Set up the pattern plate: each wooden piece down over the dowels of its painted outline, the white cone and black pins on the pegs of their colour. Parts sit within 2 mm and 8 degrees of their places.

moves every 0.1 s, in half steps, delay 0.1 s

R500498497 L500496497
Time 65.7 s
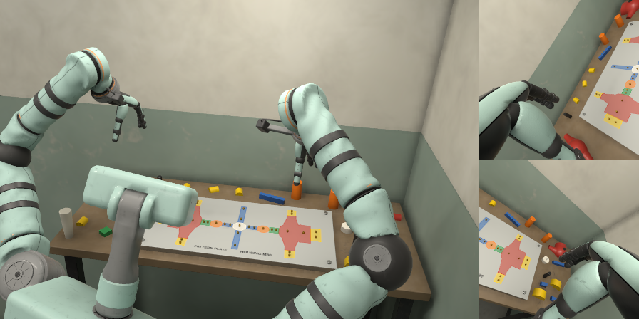C527 R539611455500600500547500588080t513490603i518589604m503590605e556606377 L435609496500600500453500412081t513510603i518411604m503410605e371617471

L492504499500498500500
L480514500500494500500
R498496497 L465526504500490500500
L452536506500486500500
L439548509500482500500
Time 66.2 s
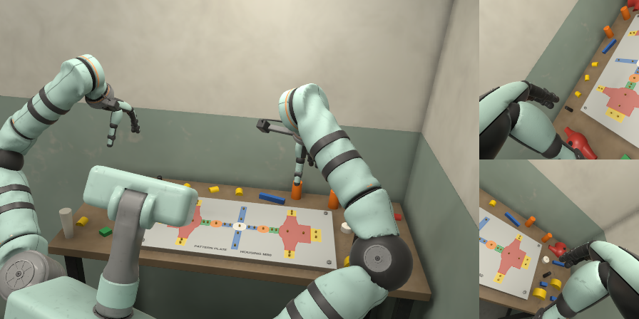C527 R539611455500600500547500588080t513490603i518589604m503590605e556606377 L428616497500600500460500408081t513510603i518411604m503410605e363621469

L427558513500480500500
L431556512500480500500
L442546509500482500500
L459532506498488501500
L472520503500492503500
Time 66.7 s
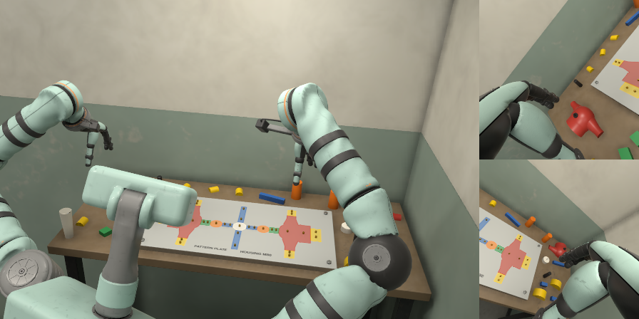C527 R538611455500600500547500588080t513490603i518589604m503590605e556606377 L412630501501600500476500403081t513510603i518411604m503410605e348631462

L486508501501494502500
L495500496500498500500
hold
L500496497
hold
R499498498
R496504501502498506500
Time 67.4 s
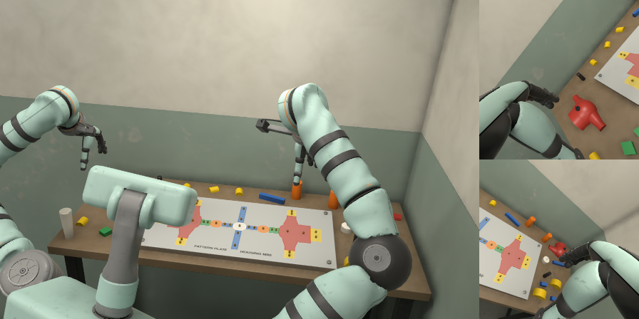C527 R539611455500600500547500588080t513490603i518589604m503590605e556606377 L409632501500600500478500402081t513510603i518411604m503410605e347632461

R489514506504496512500e510512500
R483524510506496521500e513514498
R472532513509494531500e521522494
R460538513511494544500e526528491
R446538511512496559500e529534488
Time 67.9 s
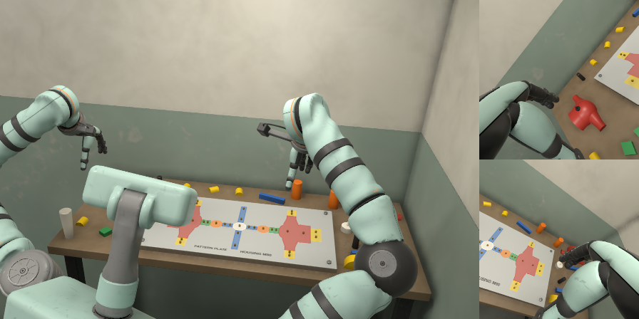C527 R532618458480598505543504590080t513490603i518589604m503590605e561610375 L409632501500600500478500402081t513510603i518411604m503410605e347632461

R435532507508500574500e532538483
R427522500505506589500e533542480
R428506494500512603500e532544473
R437488490493520616500e531546469
R457470490483528626500e528546464
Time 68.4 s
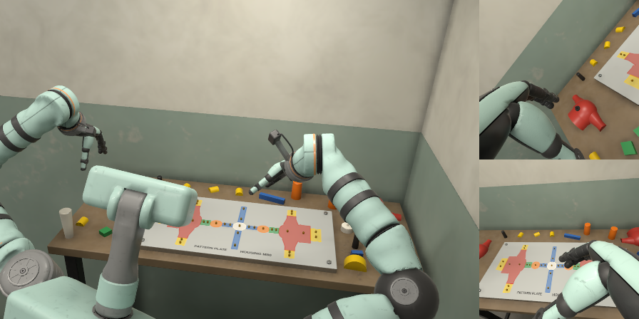C527 R511623460416553512534533588080t513490603i518589604m503590605e569621368 L409632501500600500478500402081t513510603i518411604m503410605e347632460

R484462492473534633500e524544462
R516464501464538635500e520542460
R548474507459542634500e516538458
R571496511455544629500e511534459
R586518510455544622500
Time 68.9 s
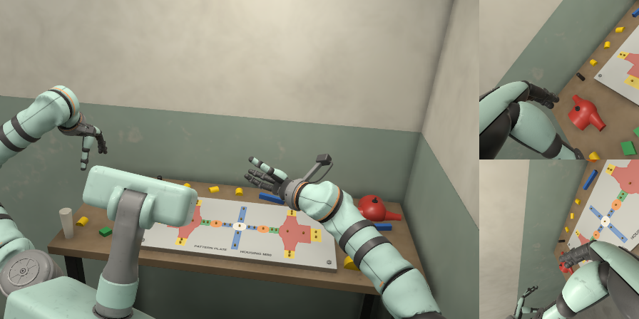C527 R515612461429449548487576564080t513490603i518589604m503590605e574631356 L410632501500600500478500402081t513510603i518411604m503410605e347632460

R590540507455544609500
R587556499458544597500
R576564490463540583500
R562564486468534567500
R546556485476528551500
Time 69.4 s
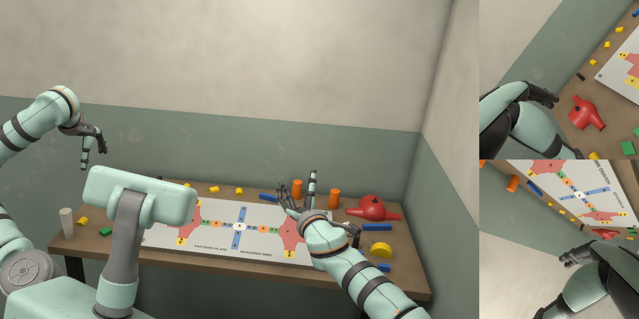C527 R541626463514447583440562550080t513490603i518589604m503590605e574636345 L410632501500600500478500402081t513510603i518411604m503410605e347632461

R530542487482522536500
R516524491489512518500
R505506496495504506500
hold
hold
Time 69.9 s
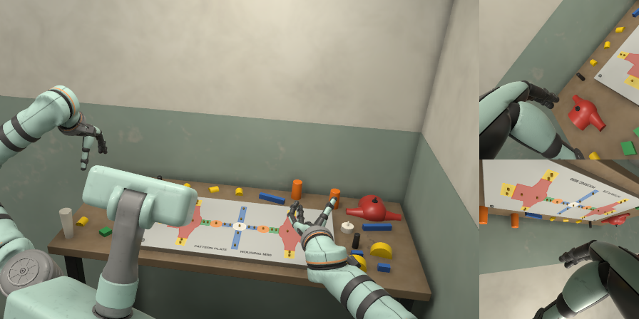C527 R548635461536463586433554552080t513490603i518589604m503590605e573637344 L410632501500600500478500402081t513510603i518411604m503410605e347632461

hold
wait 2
R498494494
R498492494
hold
hold
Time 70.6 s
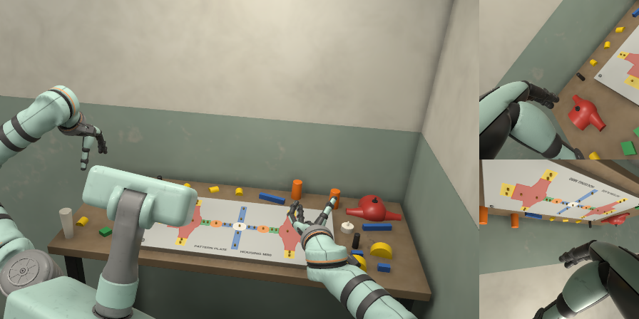C527 R548635460536463586433554551080t513490603i518589604m503590605e573637343 L410632501500600500478500402081t513510603i518411604m503410605e347632461

hold
R502496499501502502500
R511488502502506509500
R528472507501514524500
R550456513504524545500
R567440512506534568500
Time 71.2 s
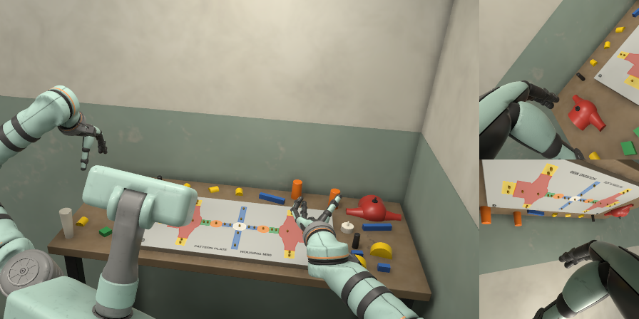C527 R553631462548468582431544557080t513490603i518589604m503590605e574636345 L410632501500600500478500402081t513510603i518411604m503410605e347632461

R579428508509540588500
R580426500514542608500
R572430488517546622500
R560440477515548629500e500484543
R546460465507548625500e499484541
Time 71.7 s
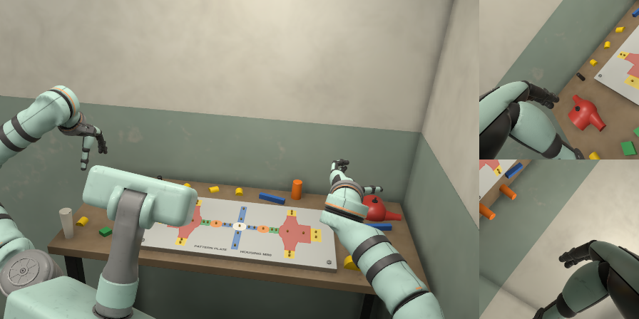C527 R575615462579530554453473584080t513490603i518589604m503590605e574632354 L410632501500600500478500402081t513510603i518411604m503410605e347632461

R532484453495546616500e495482534
R520500440485544602500e494482525
R508506434476538584500e494484522
R499504433472528569500e493482520
R494498436471520555500e493484518
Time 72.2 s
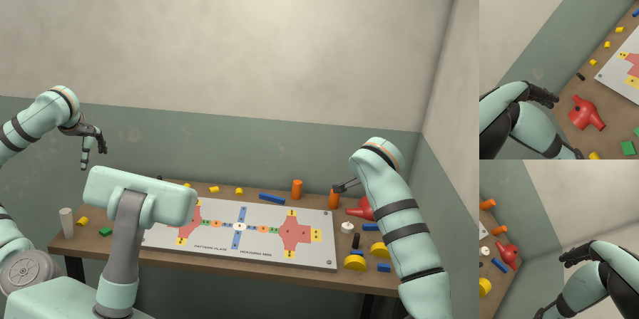C527 R580615446531593521524471593080t513490603i518589604m503590605e572627359 L410632501500600500478500402081t513510603i518411604m503410605e347632461

R492492443476514541500e494486515
R491488454480510530500e494486512
R495490466486506521500e496490511
R497492480491502512500e497494510
R497496490
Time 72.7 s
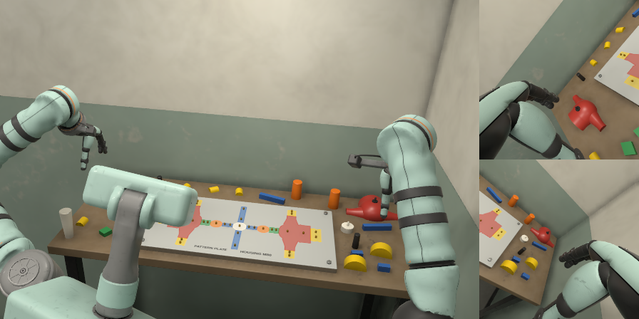C527 R577614434501600502538498592080t513490603i518589604m503590605e571624361 L410632501500600500478500402081t513510603i518411604m503410605e347632461

hold
hold
hold
R505488506
R510480517500496500500
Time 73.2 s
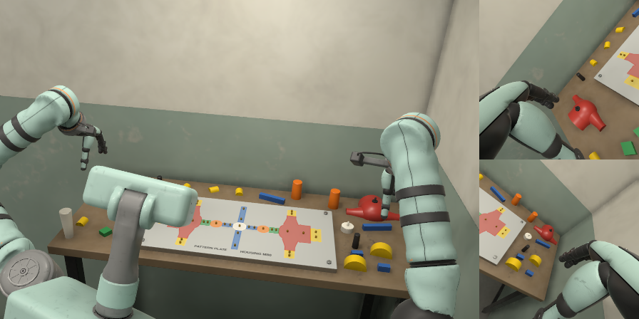C527 R578613434500600500538500592080t513490603i518589604m503590605e570624362 L410632501500600500478500402081t513510603i518411604m503410605e347632461

R515472529500494500500
R519466538500494500500
R520464540500492500500
R518464534500492497500
R514472525500496497500
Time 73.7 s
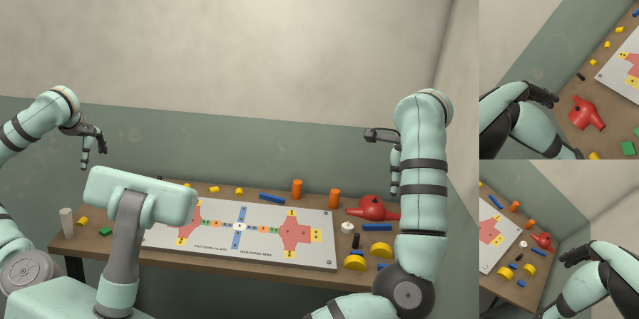C527 R583605444499600500532501595080t513490603i518589604m503590605e565617377 L410632501500600500478500402081t513510603i518411604m503410605e347632461

R506482515502498499500
R502490506502498499500
hold
R500498497
hold
hold
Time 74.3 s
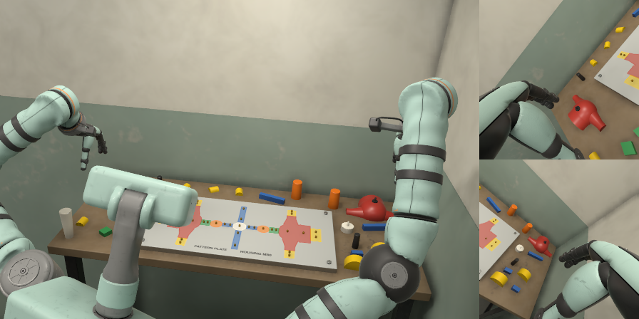C527 R584603446500600500530500595080t513490603i518589604m503590605e563615381 L410632501500600500478500402081t513510603i518411604m503410605e347632461

hold
hold
R499498496
hold
R498498497
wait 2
R498490494 L499490496
R496472491e493478500 L497472492502500499500e502478499
R494452489502500499500e491456494 L496454491e496456491
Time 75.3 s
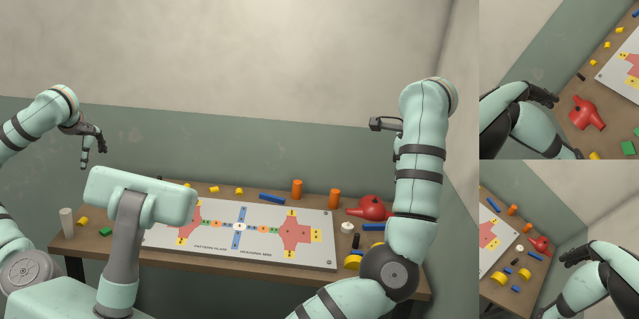C527 R584601446500600500530500595080t513490603i518589604m503590605e562613381 L410629501500600500478500402081t513510603i518411604m503410605e347630461

R493442488e486446495 L496444491e496442488
R497448492e482448506 L497446492e502446496
R502458503e483452510 L503456500e504452499
R504472509e489462506 L506470508e499454496
R504488509e496478505 L504484509e499466496
